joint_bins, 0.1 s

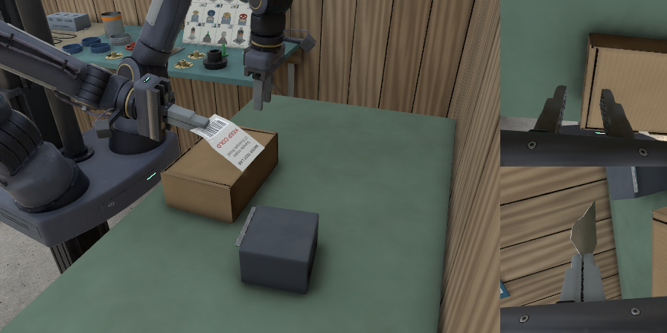R joints -6 13 32 136 43 -52 49, 466 -52 202, 96 19 -22, -24 9 -97, 0. L joints -5 24 13 84 -22 85 29, 458 175 157, -11 -1 -99, 12 -99 0, 36. Torso joints 388. Base. Camera 892 -554 525, -46 71 -54, 85 52 -4

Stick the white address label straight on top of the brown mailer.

119 130 131 124 150 128 113 0 128 128 128 128 128 128 128 84 128 128 128 128
